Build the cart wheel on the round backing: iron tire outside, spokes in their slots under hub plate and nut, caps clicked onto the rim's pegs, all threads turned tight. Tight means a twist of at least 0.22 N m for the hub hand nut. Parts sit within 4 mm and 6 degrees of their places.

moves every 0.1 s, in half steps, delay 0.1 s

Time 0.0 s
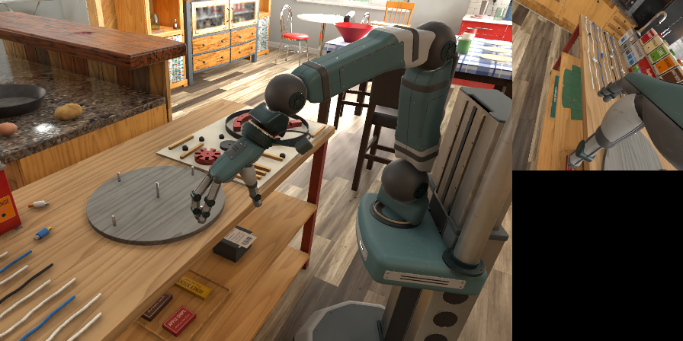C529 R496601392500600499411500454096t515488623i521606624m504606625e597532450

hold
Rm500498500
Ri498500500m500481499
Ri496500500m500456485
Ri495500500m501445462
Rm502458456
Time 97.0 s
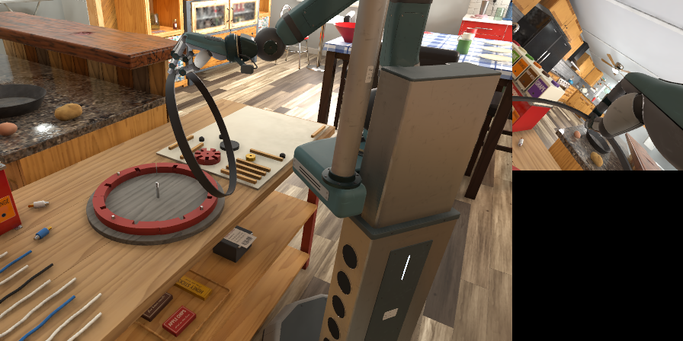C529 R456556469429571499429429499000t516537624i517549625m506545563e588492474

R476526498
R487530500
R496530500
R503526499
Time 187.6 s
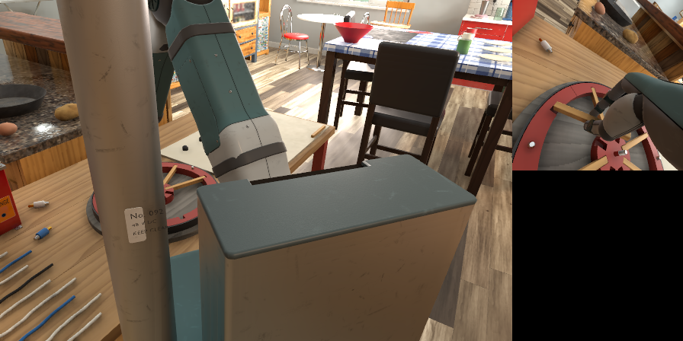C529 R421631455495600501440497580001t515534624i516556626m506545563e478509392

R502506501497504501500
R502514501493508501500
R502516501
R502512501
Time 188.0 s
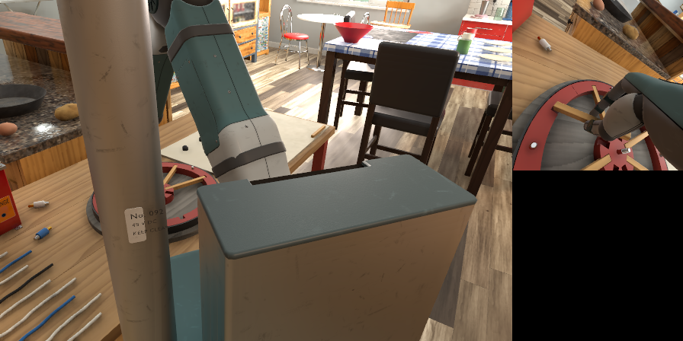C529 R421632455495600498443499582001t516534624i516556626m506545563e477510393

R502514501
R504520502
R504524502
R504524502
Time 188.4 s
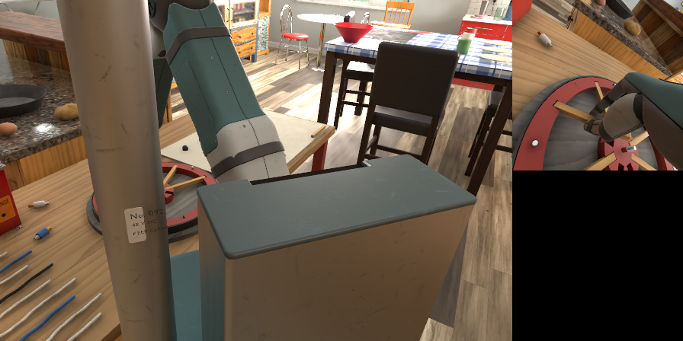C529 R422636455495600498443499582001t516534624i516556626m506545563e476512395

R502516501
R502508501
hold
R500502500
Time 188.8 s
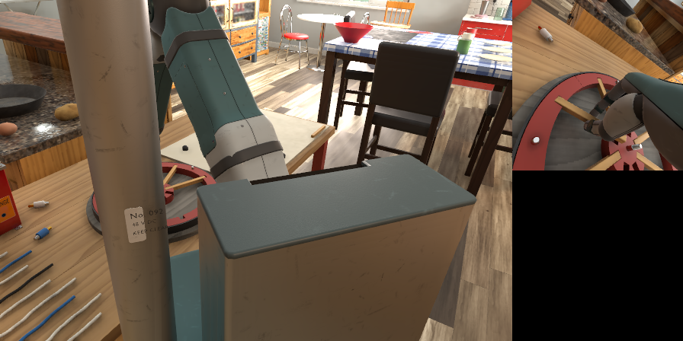C529 R422639455495600498443499582001t515534624i516556626m506545563e475514397

hold
R500500500
hold
R502502501
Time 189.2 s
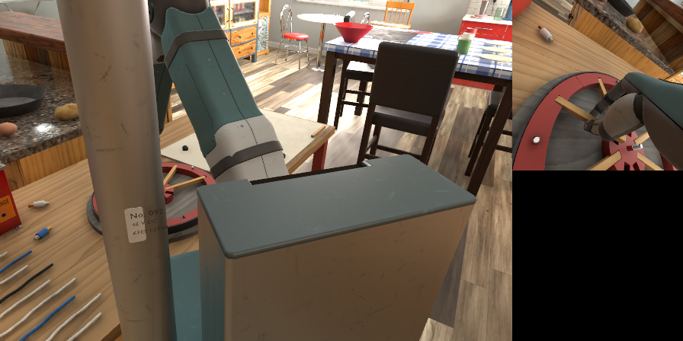C529 R422639455495600498443499582001t515534624i516556626m506545563e475514397

R502504501501498498500
R502506501
R500508500
R500510500
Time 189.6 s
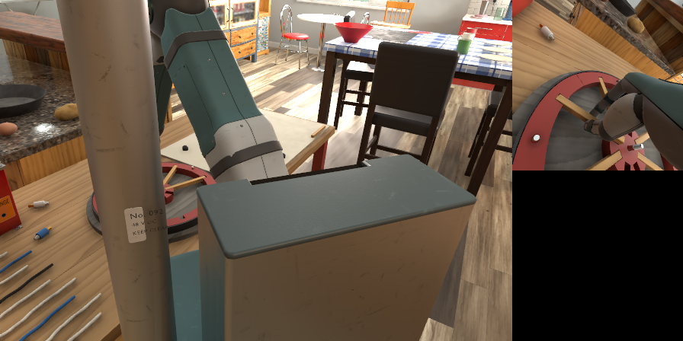C529 R422640455496600498442499582001t515534624i516556626m506545563e475514397

R500512500
hold
hold
Rt502508498i501491497
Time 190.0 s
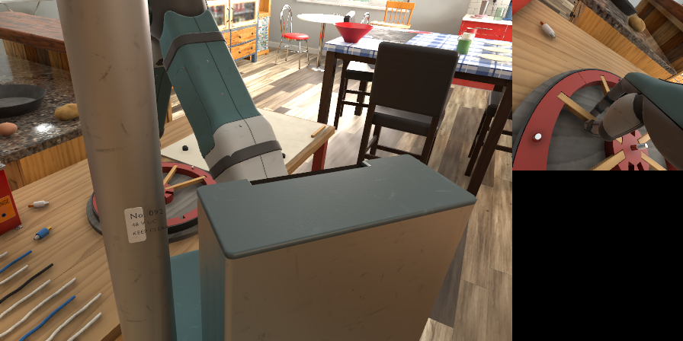C529 R422642455495600498442499582001t515534624i516556626m506545563e474515398

Ri501492497
Rt501506499i501494498
Rt500502500i500498500
Rt500499500i500501500
Rt500497500i500503500
Rt500495499i500505499
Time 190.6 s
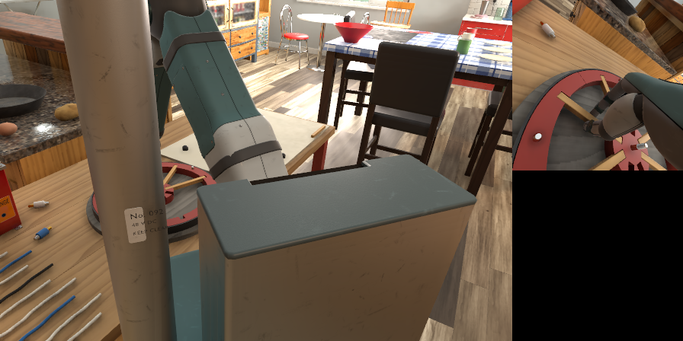C529 R422642455496600498442499582003t516533625i516557626m506545564e474515398

Rt500494499i499508499m500501503
Rt500498500i499506500m500499507
Rt499501500i499503500m500499504
R500498500t500502500m500497505
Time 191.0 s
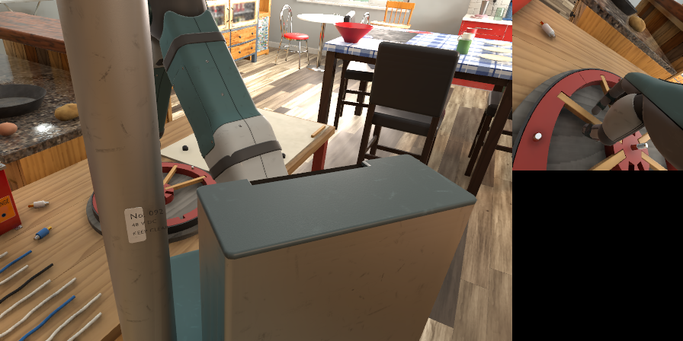C529 R422642455496600498442499582011t515528624i515565626m507544569e474515398

R500482500m500499504
R502460501t500499500i500501500m500499504
R513438509499504502500
R529430522498512504500m500501502
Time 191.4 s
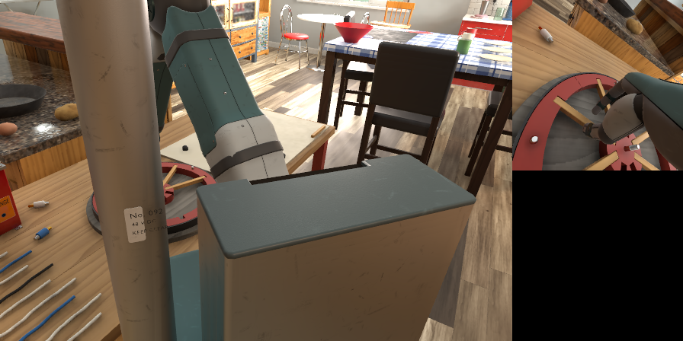C529 R422636455495600498443499582010t515529624i515565625m507542573e475513396

R562450545498526508500
R590478565496538512500
R606496578495544513500
R611500581497546514500
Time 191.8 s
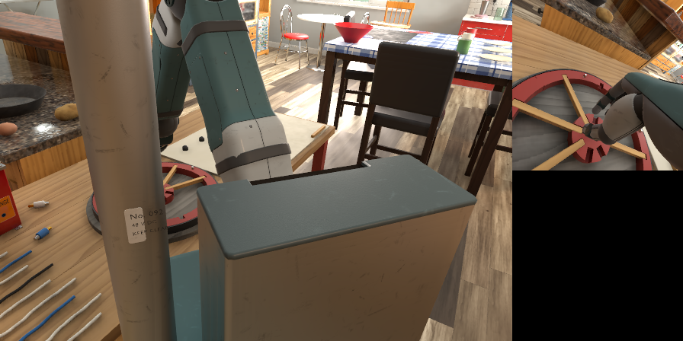C529 R436628466489599498461498592011t515529624i515566625m507543574e484508394

R614500580499546515500
R614502580500544513500
R613502581500544513500
R614502580500544513500
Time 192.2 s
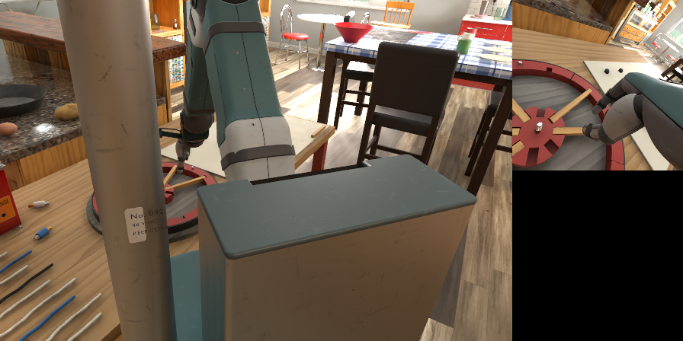C529 R458628482478598501493497600011t515529624i515566625m507543574e492509400

R616500581501542514500
R616502579501542514500
R615502578501540514500
R615504578503538515500
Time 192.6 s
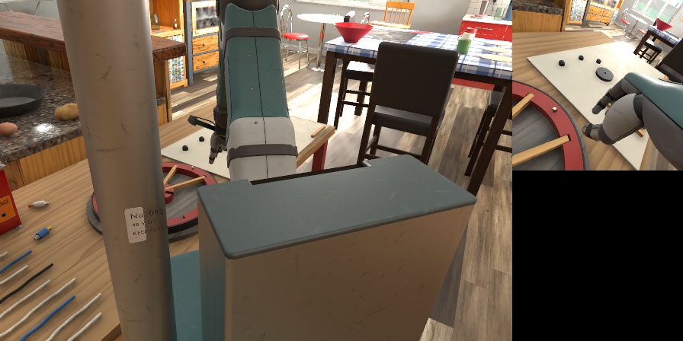C529 R480628498469595509524498597011t515529624i515566625m507543574e501512407

R611508576504536514500
R603514570504534514500
R574536549504524509500
R540556524503512504500
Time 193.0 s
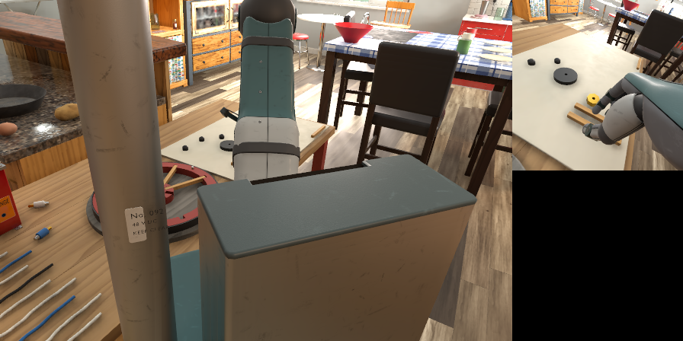C529 R501630514463591520548500588011t515529624i515566625m507543574e509519414

R516556509
R506540501
R503522499
hold
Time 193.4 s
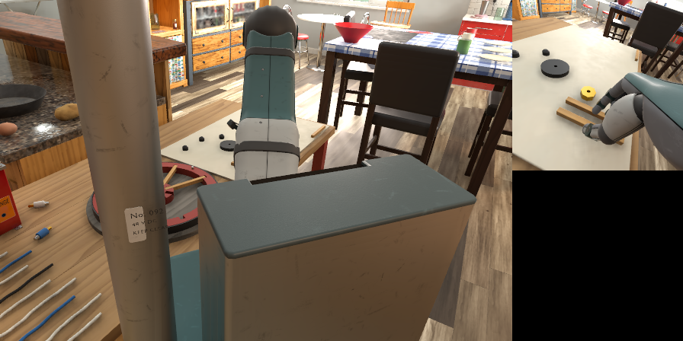C529 R504640515463590521550500586011t515529624i515566625m507543574e511526421

hold
hold
R501512498
R499526497
R498528499
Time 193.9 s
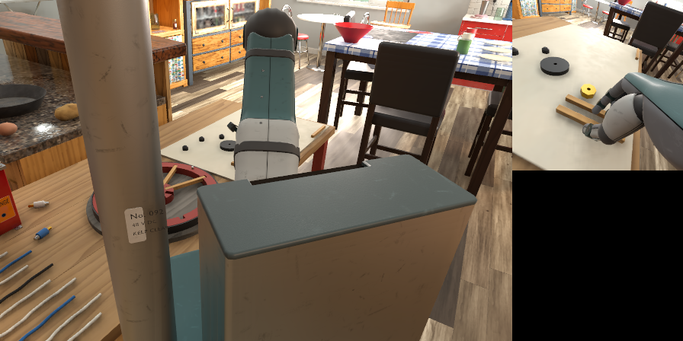C529 R504642515463590521550500586011t515529624i515566625m507543574e511527421

R498520499t500504500i500495500
R500510500
R503504504i500494500
Rt500503500i501494500
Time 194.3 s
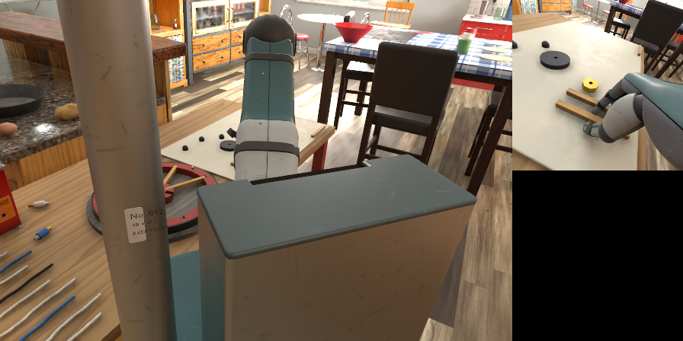C529 R504645515463590521550500587006t515532624i515562626m507543574e511530423

R503500504t500503500i501494500
Rt500503500i501494500
Rt500501500i500497499
Rt500507498i501492497m500500498
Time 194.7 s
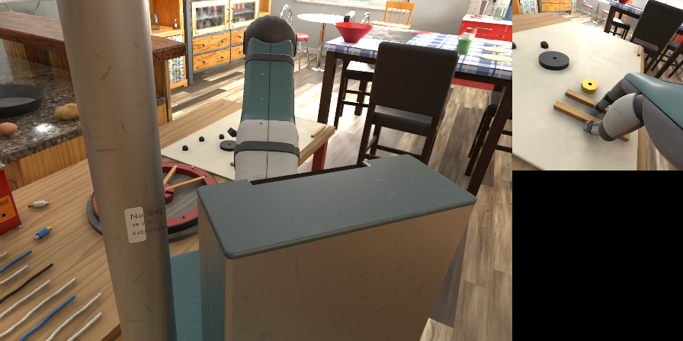C529 R504645516463590522550500586002t515533624i516557626m507543574e511530424

Rt501513495i502487494m500500497
Rt502516495i503486494m500500497
Ri503485494m500500497
R500496500t501515495m500500497
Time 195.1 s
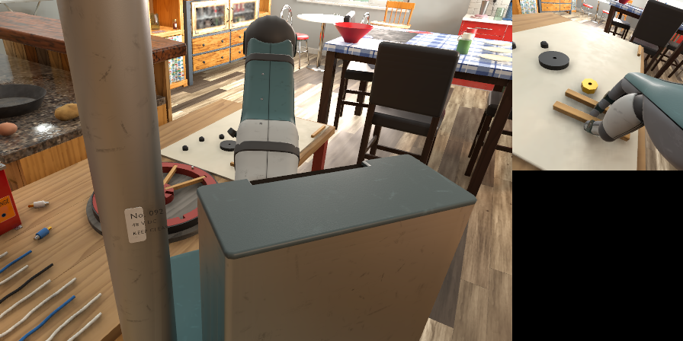C529 R504645516463590521550500586000t515534624i517555625m507544571e511530424

R500480500m500500497
R498460499m500500497
R495436493500498500500t502510497i501489496m500500497
R484424482500496500500t502506499i500493498m500500497
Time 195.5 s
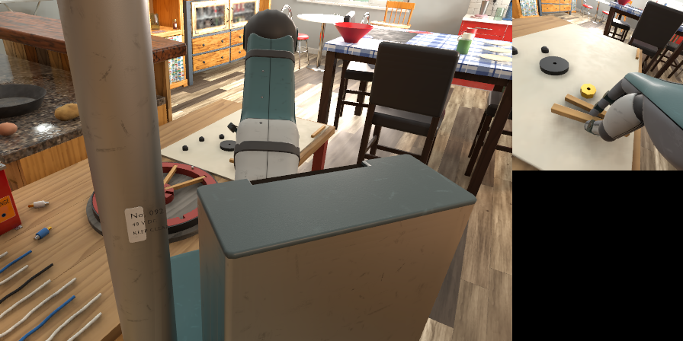C529 R504640516463590521550500586000t515535624i517556625m507544567e511527422

R459444450499490497500m500500497
R432474420499484497500m500501498
R418492403501482498500t502508498m500501498
R414500399501480498500t501510497i501491497
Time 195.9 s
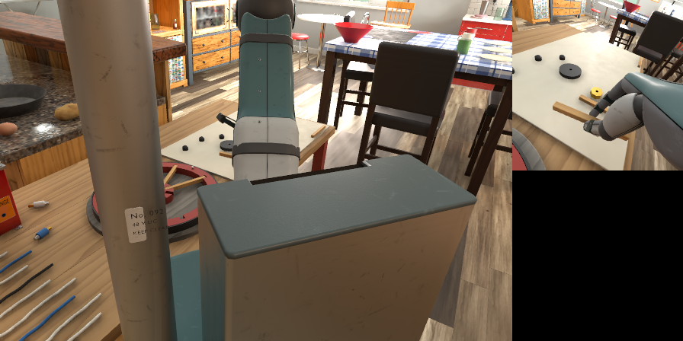C529 R494630503463591519543499590002t516534624i516556626m507544564e508516412

R414504399499478497500t501511496i501489496
R414506399499476497500t502513496i502488496
R413506401501476498500t502514496i503486495
R415506404501476498500t502515495i503484494
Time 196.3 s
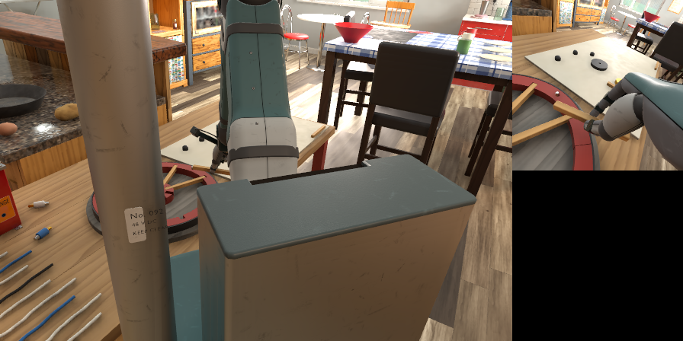C529 R478631482462592514528497596001t516534624i516556626m507545563e502509403

R428508418499478497500
R443514437498482499500
R464522465500490500500
R483528486t501510497i501489496m500500499
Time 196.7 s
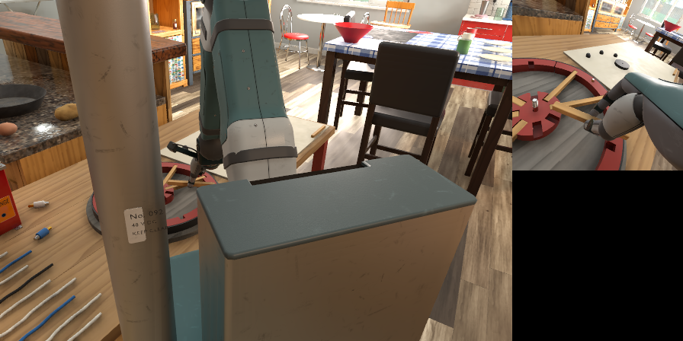C529 R465633467462592509514497599001t516535624i517556626m507545563e496507398

R493522496t501506498i500493497
R496512498
Ri501493498m500500501
R500500500500500500500
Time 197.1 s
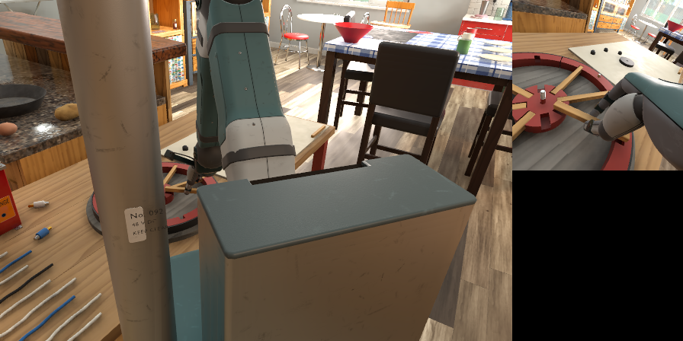C529 R464637466462592508513497599002t516534624i516556625m507545562e494509401

hold
hold
R500504500
R500508500
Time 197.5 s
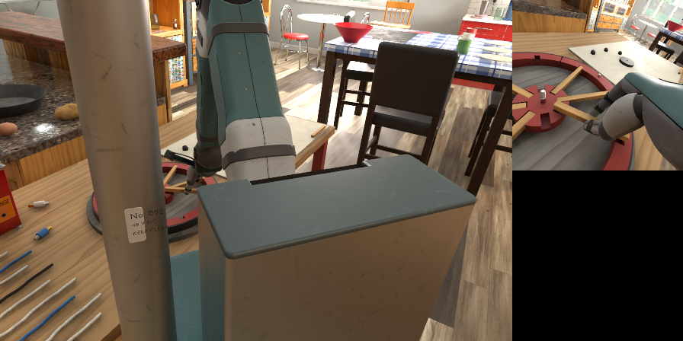C529 R464637466462592508513497599002t516534624i516556626m507545563e494509401

R500512500
R500512500
R500508500
R500504500
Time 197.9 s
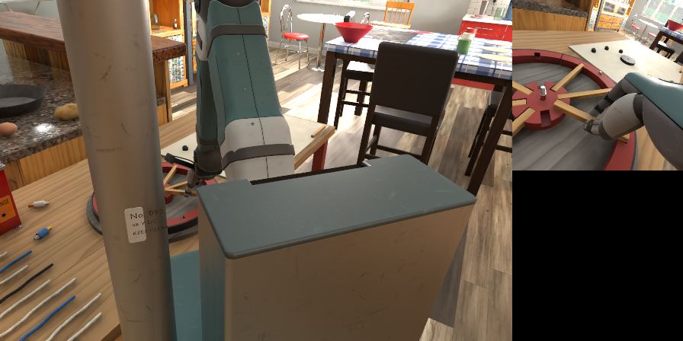C529 R464639466462592508513497599002t516534624i516556626m507545563e493511403

hold
hold
hold
R500500500504500502500
R500502500
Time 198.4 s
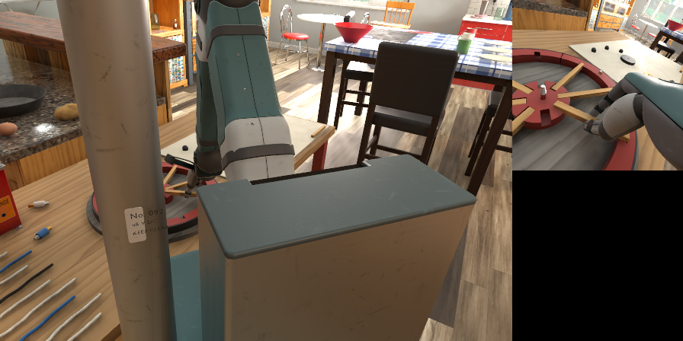C529 R463639466462592508513497599002t516534624i516556626m507545563e493511403

R500506500
R500508500502500501500
R500510500
R500510500
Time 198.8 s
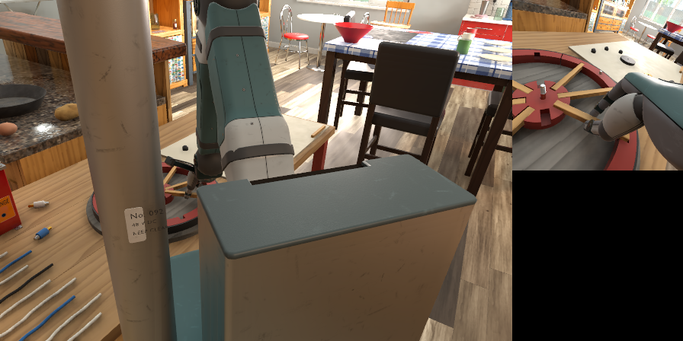C529 R463640466461591510513495599002t516534624i516556626m507545563e493512404

hold
R500502500
R500502500
hold
Rt501505499i501494498
